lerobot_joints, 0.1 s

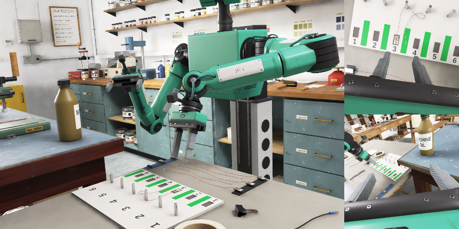R joints 23 19 -16 129 -132 61 -3, 573 -74 259, 66 74 -17, 74 -67 -4, 110. L joints 91 59 -102 101 66 -67 -129, 664 376 98, 41 10 -91, 4 -99 -9, 45. Torso joints 647. Camera 1261 1104 393, -61 -77 -19, -78 63 -6
{"right_j1.pos": 23.4, "right_j2.pos": 18.8, "right_j3.pos": -15.5, "right_j4.pos": 129.0, "right_j5.pos": -131.7, "right_j6.pos": 61.4, "right_j7.pos": -3.4, "right_grip.pos": 100, "left_j1.pos": 91.2, "left_j2.pos": 59.1, "left_j3.pos": -101.8, "left_j4.pos": 101.4, "left_j5.pos": 65.5, "left_j6.pos": -66.5, "left_j7.pos": -129.4, "left_grip.pos": 41, "t1.pos": 646.8}

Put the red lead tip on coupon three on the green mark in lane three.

{"right_j1.pos": 23.4, "right_j2.pos": 18.8, "right_j3.pos": -15.6, "right_j4.pos": 128.9, "right_j5.pos": -131.8, "right_j6.pos": 61.4, "right_j7.pos": -3.4, "right_grip.pos": 100, "left_j1.pos": 90.3, "left_j2.pos": 64.9, "left_j3.pos": -102.0, "left_j4.pos": 113.2, "left_j5.pos": 48.0, "left_j6.pos": -64.1, "left_j7.pos": -117.8, "left_grip.pos": 45, "t1.pos": 646.8}
